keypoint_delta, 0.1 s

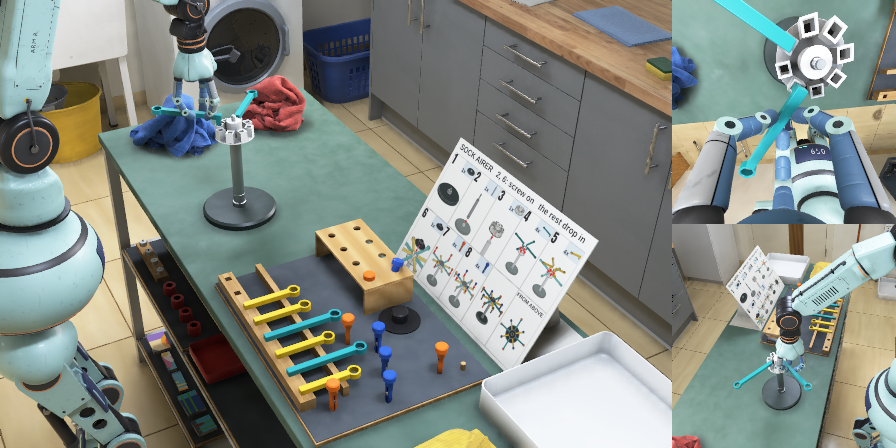R -298 901 1764, 3 100 -1, -13 0 -99, 20, tips 0 -16 147, 17 9 147, -17 8 147. Base. Camera 1158, 0 56 83, 100 0 0

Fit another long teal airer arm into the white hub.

R499502500500500486504500516t500508496i497494498m503494497 B500500500
